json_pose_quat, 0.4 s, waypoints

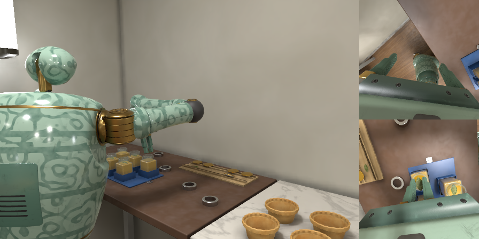R 417 -269 124, -17 -21 -96, -76 65 0, 17. L 481 236 153, 0 -1 -100, 0 -100 1, 110. Base. Camera -772 -491 435, 99 7 -14, 6 -100 -2
{"right": {"position": [0.417, -0.269, 0.124], "rotation": [0.124, 0.417, -0.899, 0.058], "gripper": 0.017}, "left": {"position": [0.481, 0.236, 0.153], "rotation": [0.003, 1.000, 0.000, 0.001], "gripper": 0.110}, "base": [0.000, 0.000, 0.000]}

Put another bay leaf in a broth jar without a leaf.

{"right": {"position": [0.418, -0.269, 0.113], "rotation": [0.121, 0.418, -0.899, 0.053], "gripper": 0.024}, "left": {"position": [0.481, 0.236, 0.154]}, "base": [0.000, 0.000, 0.001]}
